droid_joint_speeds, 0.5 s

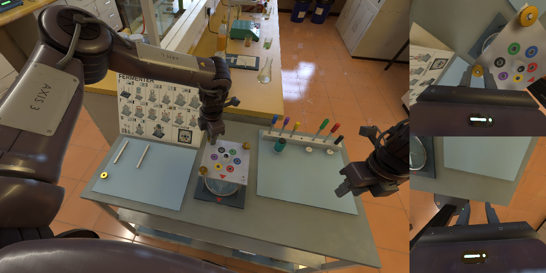R joints 120 59 -124 115 -76 10 122, 430 -280 272, 0 0 -100, 36 -93 0, 34. L joints 104 19 -127 80 -60 19 -79, 554 128 197, 0 0 -100, -78 -63 0, 26. Torso joints 825. Base. Camera 128 21 751, 60 19 -78, 29 -96 0

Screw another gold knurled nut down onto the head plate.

[0.00, 0.00, 0.00, 0.00, 0.00, 0.00, 0.00, 0.69, 0.07, -0.05, -0.12, 0.03, 0.11, 0.08, -2.12, 1.00, 0.000, 0.000, 0.000, 0.000]
